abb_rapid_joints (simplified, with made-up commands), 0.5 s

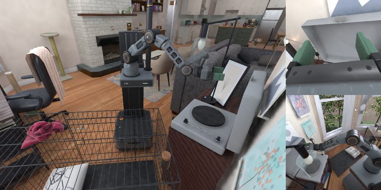R joints -41 47 79 150 45 24, 559 525 405, 47 88 8, 88 -47 0, 94. Torso joints 535. Camera 1230 41 690, -85 5 -53, 5 100 1
MoveAbsJ [-41.3,46.6,79.3,150.3,44.6,23.8], v10, fine, tool0;
g_MoveTo 93.6;
Set_torso [535.3];

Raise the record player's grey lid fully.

Stop;
